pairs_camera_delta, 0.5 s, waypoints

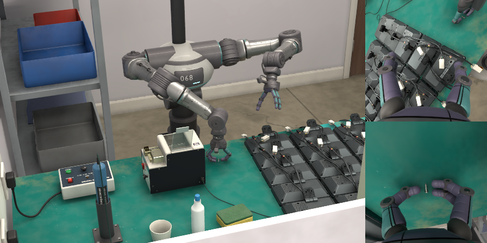R 126 141 2091, 4 87 49, -100 -1 9, 15, tips 0 -13 84, 8 13 84, -8 13 84. L 296 -49 2063, -15 98 -16, -59 4 80, 83, tips 0 50 96, 8 -49 97, -8 -49 97. Camera 1912, -3 -87 -49

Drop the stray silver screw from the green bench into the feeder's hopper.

R: position x=-1 y=+0 z=+0 rotation rx=+0.1 ry=-0.1 rz=+0.0 grip=-12 thumb thumb_x=+0 thumb_y=+6 thumb_z=+1 index index_x=+0 index_y=-7 index_z=+1 middle middle_x=+0 middle_y=-7 middle_z=+1 | L: position x=+0 y=+0 z=+0 thumb thumb_x=+0 thumb_y=+0 thumb_z=+0 index index_x=+0 index_y=+0 index_z=+0 middle middle_x=+0 middle_y=+0 middle_z=+0
